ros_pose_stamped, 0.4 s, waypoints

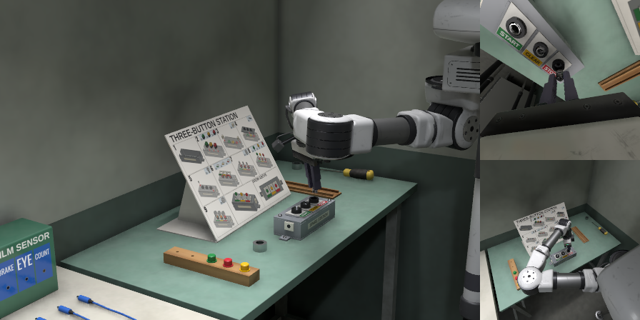R 595 4 104, -9 -15 -98, 86 -50 -1, 15. Camera -208 1552 675, 54 -80 -28, -83 -56 -1
pose: {position: {x: 0.5954, y: 0.0041, z: 0.1039}, orientation: {x: 0.864, y: 0.496, z: -0.077, w: 0.041}}
gripper: {position: 0.0149}

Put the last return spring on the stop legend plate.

pose: {position: {x: 0.5960, y: 0.0069, z: 0.0939}, orientation: {x: 0.864, y: 0.496, z: -0.075, w: 0.039}}
gripper: {position: 0.0128}
